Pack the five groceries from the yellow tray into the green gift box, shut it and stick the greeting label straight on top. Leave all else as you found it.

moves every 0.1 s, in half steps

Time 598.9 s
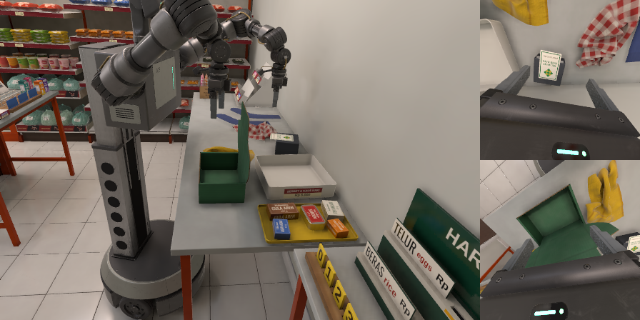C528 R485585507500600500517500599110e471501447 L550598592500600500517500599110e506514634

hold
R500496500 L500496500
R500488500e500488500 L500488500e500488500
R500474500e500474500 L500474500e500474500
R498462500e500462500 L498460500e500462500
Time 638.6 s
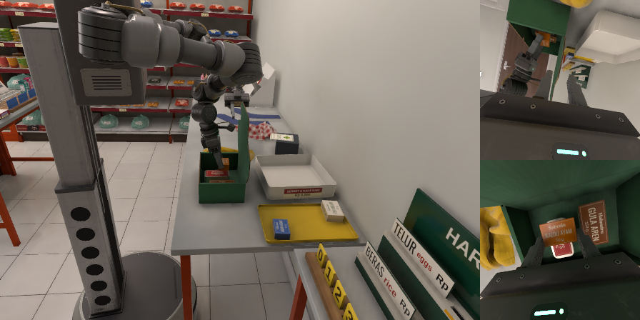C528 R491639505531595502509499400061e506537472 L505605550509549413600500510030e448528626

R506550503502498500514e496558477
R502530498
R500514498
hold
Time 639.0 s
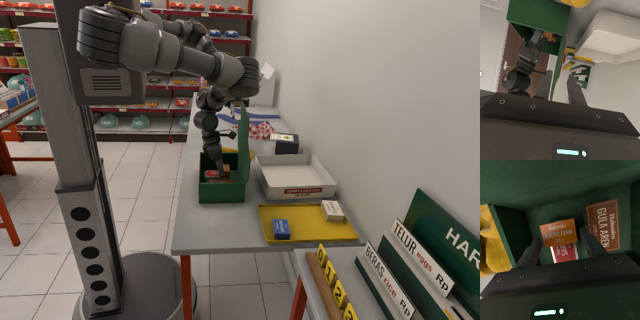C528 R491645506531595503510500401075e506544469 L505604550509549413600500510030e448528626

hold
hold
hold
hold
hold
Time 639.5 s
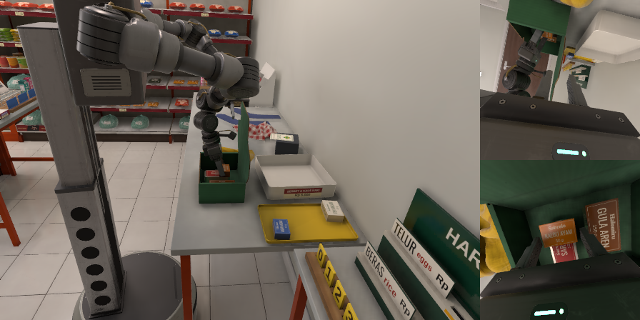C528 R491646506531595503510500401075e506544468 L505605550509549413600500510030e448528626

R500472498498502498534
R502444490499504496500
R501434460499506492500
R501442423500508488500e516442501
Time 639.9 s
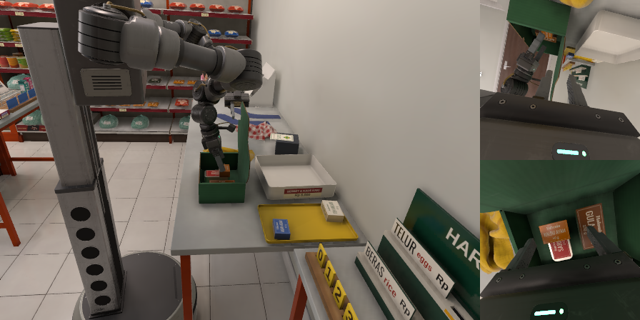C528 R491636501534594502507500400107e507539469 L505605550509549413600500510030e448528626

R501454391502508490500e517436495
R500464368499506494500e518440487
R498476358e524466466
R498482356498502498500e529494450
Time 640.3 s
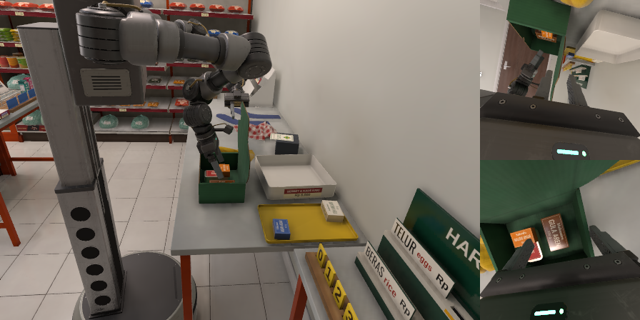C528 R491629476538592501504500400109e511528466 L505605550509549413600500510030e448528626

R505486355e536512423
R512488358
R526490362
R536492370
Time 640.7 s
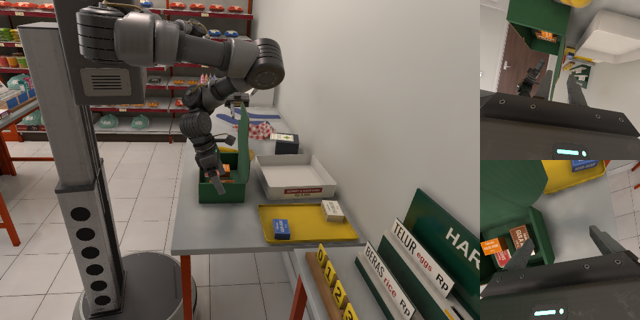C528 R495626448539592501504500400109e518530446 L505605550509549413600500510030e448528626

R548496388
R556500410
R563500426
R584502435
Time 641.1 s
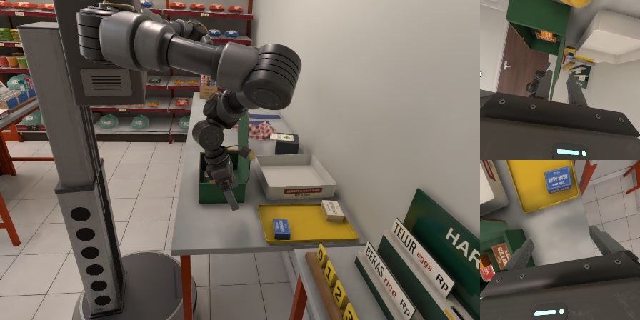C528 R506626430539592501503499400109e518528397 L505605550509549413600500510030e448528626

R611504446500500498500e419500312
R631506468e442498387
R641508494e480494462
R640508526502500498500
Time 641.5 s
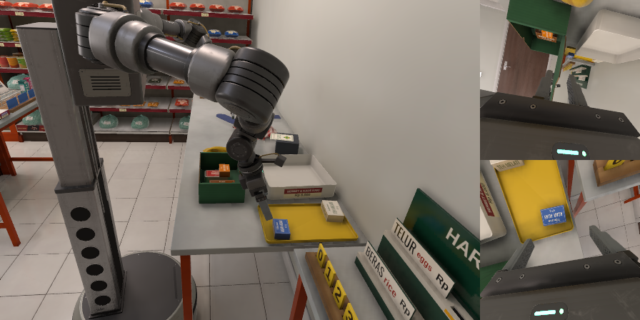C528 R532628425539592500503499400109e508527373 L505604550509549413600500510030e448528626

R636508548500502498500
R627508564500502498500
R621508574e543506595
R618510579501502496500
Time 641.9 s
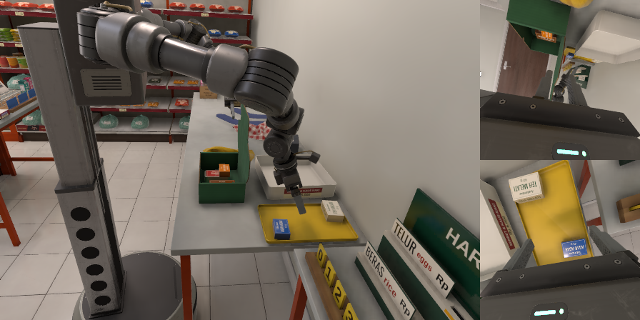C528 R558630437540592500502500400109e515528386 L505604550509549413600500510030e448528626

R616512581
R607516575501502496500
R596518567501502496500
R575524549501502496500
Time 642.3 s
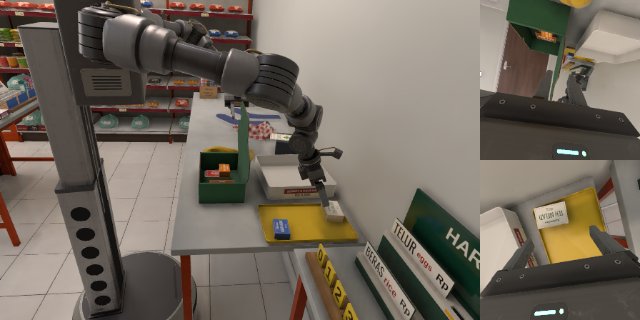C528 R579633451542591500500500400109e520533407 L505605550509549413600500510030e448528626

R553528533501502496500
R527520519
R509510510
hold
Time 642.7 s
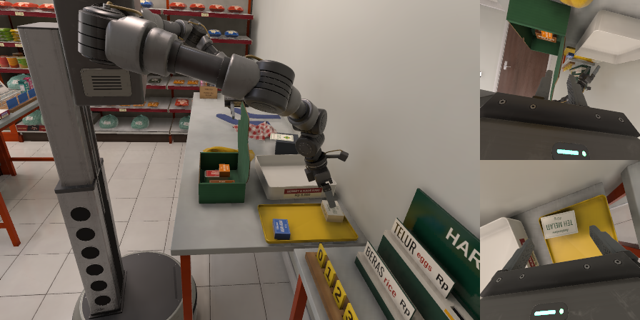C528 R584636454544590500499500400109e520538416 L505605550509549413600500510030e448528626

R498500502
hold
R504508501
R514528500
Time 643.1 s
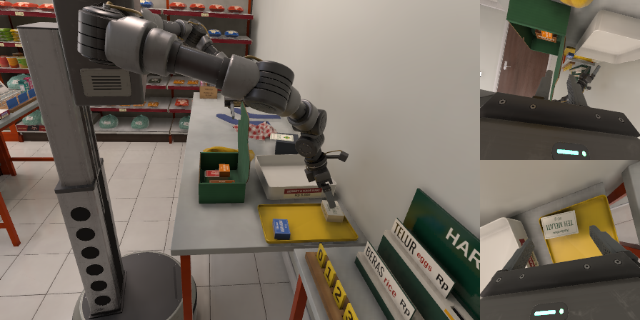C528 R585637454544590500499500400109e520538416 L505605550509549413600500510030e448528626

R522548500
R526558500
R526554500
R520544499
